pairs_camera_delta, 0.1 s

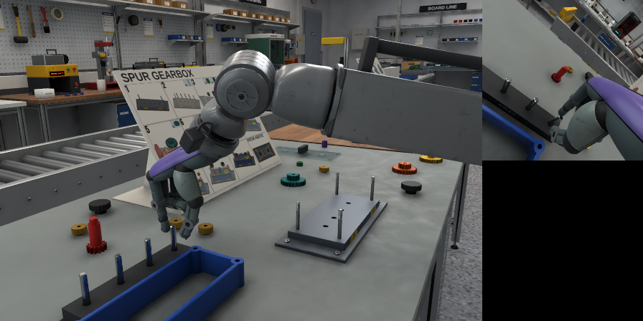R -93 94 567, 2 97 25, -85 -12 52, 6, tips 15 31 122, 16 67 123, 6 36 87, -9 32 78, -19 32 71. Base. Camera 1137, -2 -97 -25

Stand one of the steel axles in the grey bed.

position x=+0 y=+2 z=+1 grip=-5 thumb thumb_x=+0 thumb_y=+5 thumb_z=+0 index index_x=+0 index_y=-3 index_z=+0 middle middle_x=-1 middle_y=+0 middle_z=+0 ring ring_x=+0 ring_y=+0 ring_z=-1 little little_x=+1 little_y=+0 little_z=+0 | base forward=+0 left=+0 turn_left=+0.0
